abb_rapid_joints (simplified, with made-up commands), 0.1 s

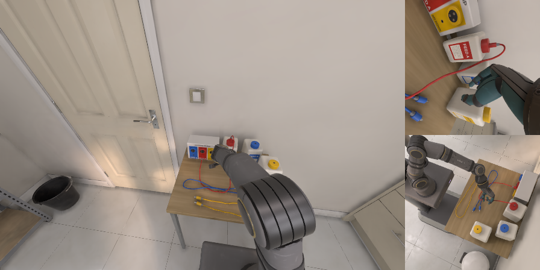R joints -56 17 -36 113 -51 42 55, 487 49 151, -6 -52 -85, 99 -11 -1, 13, tips 13 21 104, 13 57 105, 6 36 62. Torso joints 515. Base. Camera 25 170 699, 78 10 -62, 13 -99 0
MoveAbsJ [-56.2,17.1,-35.9,113.5,-51.2,42.1,54.8], v10, fine, tool0;
g_MoveTo 13.2;
Set_thumb [12.9,21.1,104.5];
Set_index [12.9,57.3,105.2];
Set_middle [5.6,36.4,62.1];
Set_torso [514.8];
Set_base [0.0,0.0,0.0];

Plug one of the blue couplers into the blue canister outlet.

MoveAbsJ [-61.5,19.5,-38.0,123.9,-61.1,40.7,70.0], v500, fine, tool0;
g_MoveTo 13.3;
Set_thumb [13.0,20.9,105.0];
Set_index [12.9,57.1,105.5];
Set_middle [5.6,36.4,62.7];
Set_base [0.0,-0.1,0.0];
